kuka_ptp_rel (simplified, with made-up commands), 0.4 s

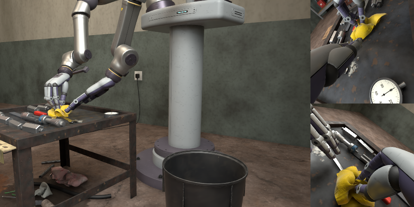R joints 24 97 74 -42 -31 -9, 566 -222 39, 9 16 -98, 90 41 14, 0, tips 17 45 137, 23 63 140, 5 60 140, -12 51 132. L joints -11 109 68 0 -22 -41, 493 -35 19, 2 6 -100, -69 72 3, 34, tips 61 -114 82, 34 -159 105, 6 -170 111, -22 -160 106. Camera 1004 777 211, -70 -70 -15, -70 71 0

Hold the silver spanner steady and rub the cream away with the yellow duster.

R: GRIP(0.6)
L: PTP_REL {A1 -0.44, A2 2.65, A3 -3.41, A4 -1.65, A5 0.93, A6 4.00}
L: GRIP(33.1)
